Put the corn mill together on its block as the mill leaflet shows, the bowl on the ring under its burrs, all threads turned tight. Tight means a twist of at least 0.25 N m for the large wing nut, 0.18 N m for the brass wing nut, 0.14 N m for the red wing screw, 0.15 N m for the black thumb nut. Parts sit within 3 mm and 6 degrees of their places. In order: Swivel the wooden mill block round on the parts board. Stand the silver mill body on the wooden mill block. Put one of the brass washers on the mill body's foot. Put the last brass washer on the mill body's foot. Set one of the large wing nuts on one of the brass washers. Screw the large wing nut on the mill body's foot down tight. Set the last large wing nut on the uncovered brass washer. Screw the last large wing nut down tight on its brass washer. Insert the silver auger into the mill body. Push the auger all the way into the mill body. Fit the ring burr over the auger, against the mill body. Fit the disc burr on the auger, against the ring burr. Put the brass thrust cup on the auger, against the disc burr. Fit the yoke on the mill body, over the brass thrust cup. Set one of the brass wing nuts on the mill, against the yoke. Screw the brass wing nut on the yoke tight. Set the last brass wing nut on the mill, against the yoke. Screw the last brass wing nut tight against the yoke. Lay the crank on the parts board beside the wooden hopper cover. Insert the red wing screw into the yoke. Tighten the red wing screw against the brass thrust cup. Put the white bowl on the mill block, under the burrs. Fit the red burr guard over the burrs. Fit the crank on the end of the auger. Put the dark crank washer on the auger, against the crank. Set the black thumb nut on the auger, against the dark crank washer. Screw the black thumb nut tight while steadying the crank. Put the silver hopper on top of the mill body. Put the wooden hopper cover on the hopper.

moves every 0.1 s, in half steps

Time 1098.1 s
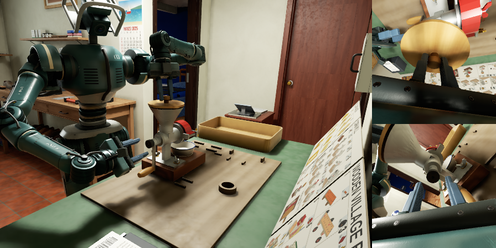C516 R466578447560499580557571459044e368558433 L484545471514594469591500541024e513504553

hold
L500502500
L500500500
hold
L500500500500500500521
hold
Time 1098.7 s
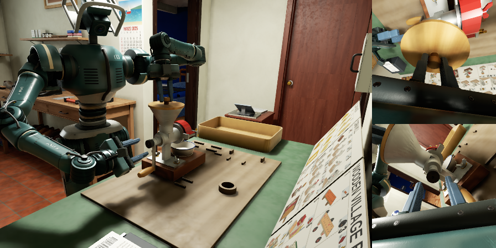C516 R466578447560499580557571459044e368558433 L484546471514594469591500541026e513505553

hold
hold
hold
hold
L499496502
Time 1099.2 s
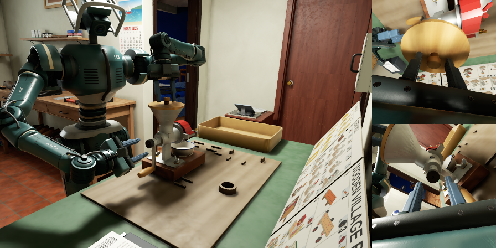C516 R466578447560499580557571459044e368558433 L484546471514594469591500541045e513505553

L495474509
L491448518
L491432522
L491432522
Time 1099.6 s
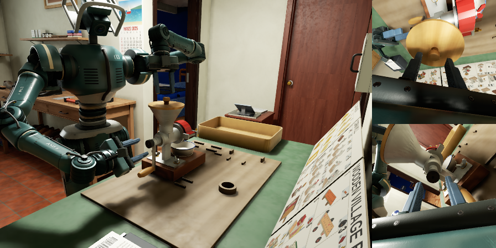C516 R466578447560499580557571459044e368558433 L483537474514594469591500541045e513501554

L491434522
L491438522e492462511
L493458514
hold
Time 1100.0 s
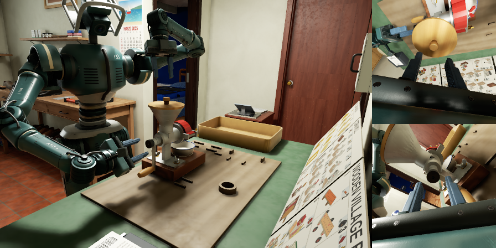C516 R466578447560499580557571459044e368558433 L481525478514594469591500541045e511494556

hold
hold
R484494478500500500505
R469490459500500500511
